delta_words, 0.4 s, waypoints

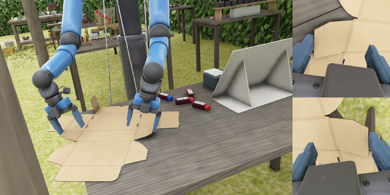R -364 492 931, 29 96 -4, -95 30 12, 94. L -71 491 893, -30 95 4, -95 -30 12, 94. Base. Camera 536, -4 39 92, 99 11 0

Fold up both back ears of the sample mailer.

R right 20 up 37 near 2 tipnear 1 tipright 13 L left 20 up 35 away 3 tipaway 2 tipleft 13 B500500500
